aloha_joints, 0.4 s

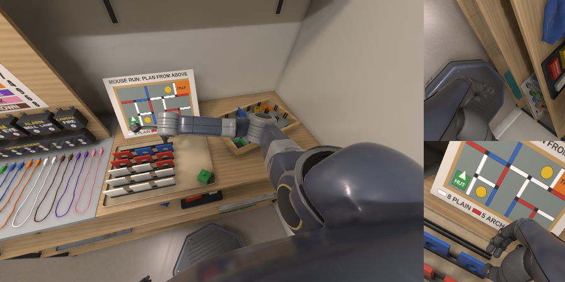R joints 20 66 -82 91 31 -80 84, 552 -6 957, 4 20 -98, 98 -20 0, 16, tips 15 32 124, 23 63 126, 6 62 125, -10 40 66, -21 39 59. L joints 1 -24 61 66 53 -98 -2, 99 251 686, 6 -99 -14, -40 -15 90, 96, tips 15 12 123, 21 -106 124, 4 -106 125, -13 -107 122, -28 -104 102. Torso joints 613. Base. Head -25 52. Camera 100 -30 1466, 55 -26 -79, -42 -91 0
[0.025, -0.422, 1.064, 1.149, 0.933, -1.704, -0.027, 1.00, 0.015, 0.012, 0.123, 0.021, -0.106, 0.124, 0.004, -0.106, 0.125, -0.013, -0.107, 0.122, -0.028, -0.104, 0.102, 0.345, 1.154, -1.430, 1.582, 0.543, -1.400, 1.464, 0.17, 0.015, 0.032, 0.124, 0.023, 0.063, 0.126, 0.006, 0.062, 0.125, -0.010, 0.040, 0.066, -0.021, 0.039, 0.059, 0.613, 0.000, 0.000, 0.000, -0.434, 0.913]

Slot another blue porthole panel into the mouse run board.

[0.024, -0.421, 1.065, 1.147, 0.933, -1.704, -0.027, 1.00, 0.015, 0.012, 0.123, 0.021, -0.106, 0.124, 0.004, -0.106, 0.125, -0.013, -0.107, 0.122, -0.028, -0.104, 0.102, 0.279, 1.137, -1.434, 1.531, 0.510, -1.401, 1.509, 0.16, 0.015, 0.031, 0.124, 0.023, 0.063, 0.126, 0.006, 0.063, 0.125, -0.010, 0.040, 0.066, -0.022, 0.039, 0.058, 0.613, 0.000, 0.000, 0.000, -0.434, 0.913]
